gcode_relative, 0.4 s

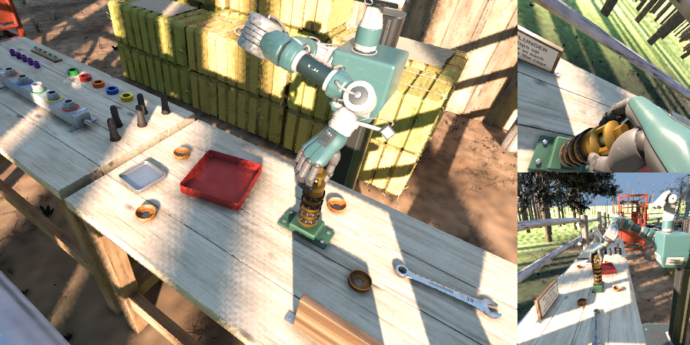R 520 100 180, 0 0 -100, 94 -33 0, 40, tips 17 21 124, 21 76 125, 3 76 125, -12 70 122, -28 72 109. Base. Camera 1125 300 731, -65 -40 -65, -56 83 5

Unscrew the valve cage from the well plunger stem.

G91 G1 X-0.9 Y-1.9 Z-0.4 A-0.3 B0.1 C46.8 S25.1
